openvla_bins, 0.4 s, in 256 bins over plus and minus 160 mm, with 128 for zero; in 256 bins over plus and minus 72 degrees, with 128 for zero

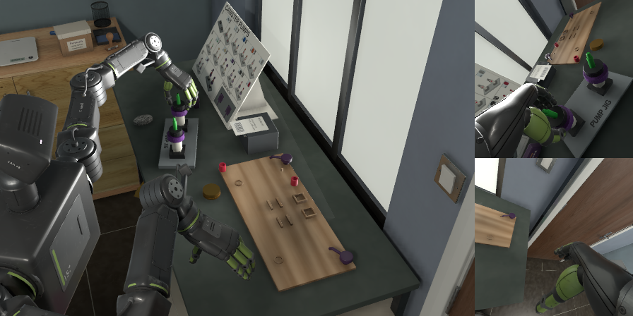R -34 217 1132, 0 76 65, 99 10 -11, 96, tips 15 -12 123, 21 106 124, 4 106 125, -13 107 122, -28 104 102. L -196 -183 1842, -2 76 65, -93 -24 26, 50, tips 15 -14 124, 21 -79 125, 4 -79 125, -13 -80 122, -28 -81 109. Base. Camera 1183, 0 -76 -65

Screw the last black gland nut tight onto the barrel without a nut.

127 128 128 128 128 128 255 128 128 128 128 128 128 128 128 128 128 128 128 128 128 128 127 127 127 129 79 86 131 128 127 128 128 128 128 128 128 128 128 128 128 128 128 128 128 128 128
